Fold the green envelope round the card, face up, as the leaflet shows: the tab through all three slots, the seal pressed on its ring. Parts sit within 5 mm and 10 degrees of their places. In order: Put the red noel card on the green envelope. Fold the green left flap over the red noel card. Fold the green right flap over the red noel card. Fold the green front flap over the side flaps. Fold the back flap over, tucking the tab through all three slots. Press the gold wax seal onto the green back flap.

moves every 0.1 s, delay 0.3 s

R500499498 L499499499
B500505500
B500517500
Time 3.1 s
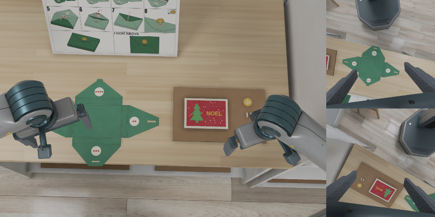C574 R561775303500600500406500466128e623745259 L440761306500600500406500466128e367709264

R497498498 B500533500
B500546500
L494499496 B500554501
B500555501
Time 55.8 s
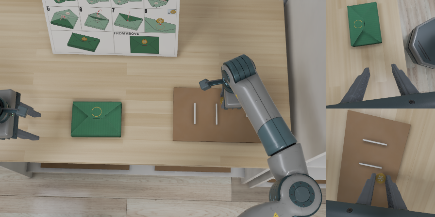C574 R549824347501600501497499600027e579755266 L407816324526597500500500400060e332750260

R432496494501501501500
R432497494
R432497493
R432498493
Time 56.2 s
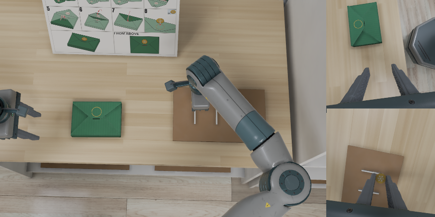C574 R529822345501600501498499600027e574756273 L407816324526597500500500400060e332750261

R432499494500501500500e464504532
R432500494
R432500494501501500500
R432501493
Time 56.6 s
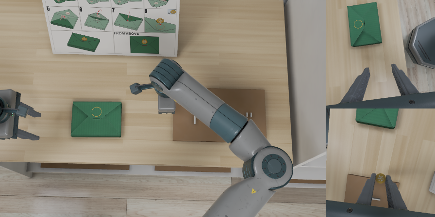C574 R505822343500600502498498600027e564759283 L407816324526597500500500400060e332750261

R432503493
R434505494
R444508495
R457510496501501501500
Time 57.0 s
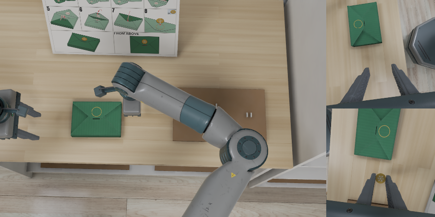C574 R479822341501600503500497600027e550760294 L407816324526597500500500400060e332750261

R475507497
R488503498
hold
hold
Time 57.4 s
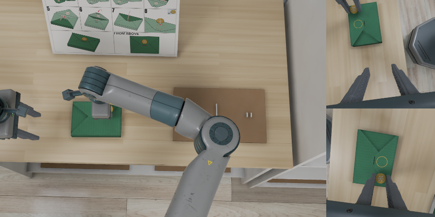C574 R459825340501600503500497600027e535763302 L407816324526597500500500400060e332750261

hold
R488503499
R479508499
R479510499
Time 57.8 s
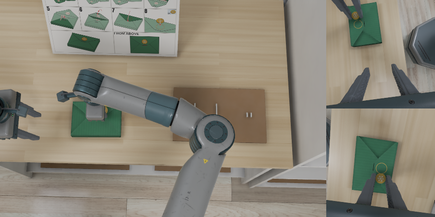C574 R456826340500600503501497600027e534764303 L408816324526597500500500400060e332750261

R488508499
R496504499
R500502499500500500509
R500500499
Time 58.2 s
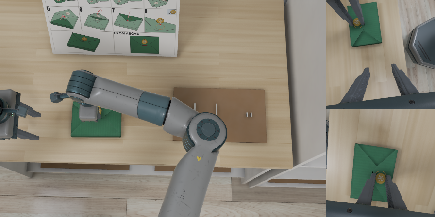C574 R450829340500600503501497600027e529765304 L407816324526597500500500400060e332750261

R500499499
R499495499
R500491499
hold
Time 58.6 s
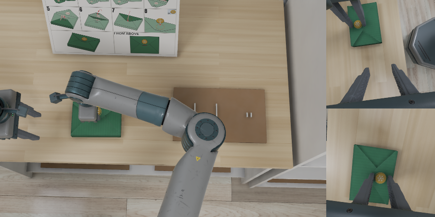C574 R450830340500600503501497600036e528766304 L408816324526597500500500400060e332750261

hold
hold
R499498499500500500464
hold
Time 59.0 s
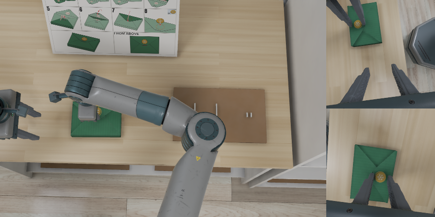C574 R450828340500600503501497600036e528765304 L407816324526597500500500400060e332750261

hold
hold
hold
R499502499
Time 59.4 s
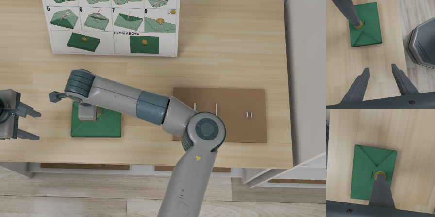C574 R450828340500600503501497600000e528765305 L407816324526597500500500400060e332750261

R499505499
R500508499
R500508499
hold
R500507499
R500507499500500499500
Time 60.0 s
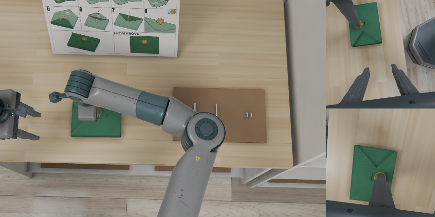C574 R450829340500600503500497600000e528766304 L407816324526597500500500400060e332750261

R500505499
R500499499
R501491498500500500500
R505481497500500502500
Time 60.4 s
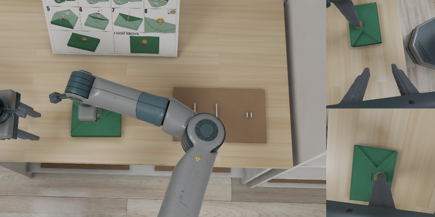C574 R450829340500600503500497600000e528766304 L408816324526597500500500400060e332750261

R511472494500500505510
R524470489499500507506
R536474484499500507507
R545480482499500507500e554489473
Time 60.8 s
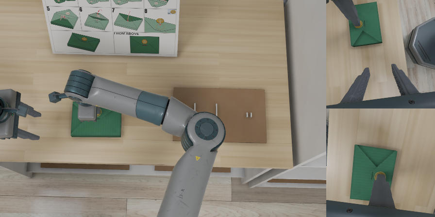C574 R450827340500600503500497600000e529765304 L407816324526597500500500400060e332750261

R549486480499500507515e554491469
R550490480499500507500
R551493479498500507514
R551495479498500507500
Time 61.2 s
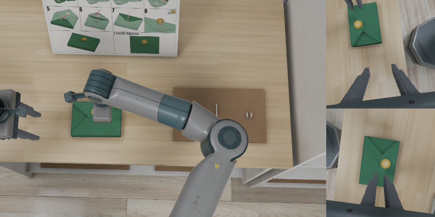C574 R461818336492600503501497600017e543761298 L408816324526597500500500400060e332750261

R550496480499500507514
R543497482499500507500
R534498486499500507500
R520498491
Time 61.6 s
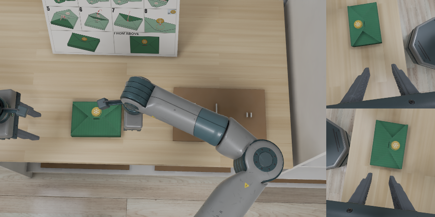C574 R479816329483598502501498600046e563759284 L407816324526597500500500400060e332750261

hold
hold
hold
hold
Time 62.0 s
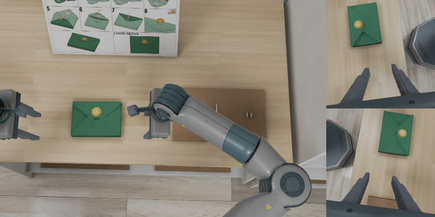C574 R492815324475597501501499600060e576757271 L408816324526597500500500400060e332750260

hold
hold
R500499498
hold
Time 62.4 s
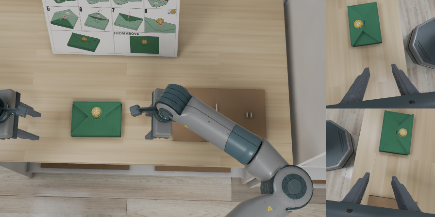C574 R492815324475597500501500600060e576757271 L407816324526597500501500400060e332750261

hold
hold
hold
hold
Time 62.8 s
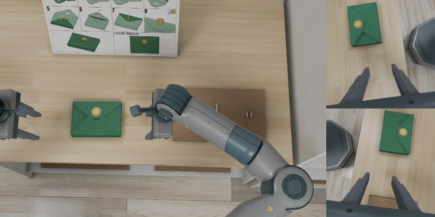C574 R493815324475597500501500600060e576757270 L407816324526597500500500400060e332750261

hold
hold
hold
hold
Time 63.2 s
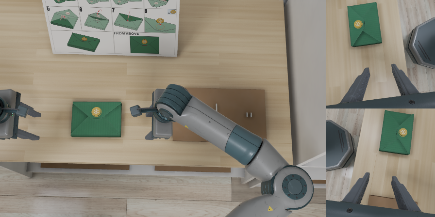C574 R493815324475597500501500600060e576757270 L407816324526597500500500400060e332750261

done
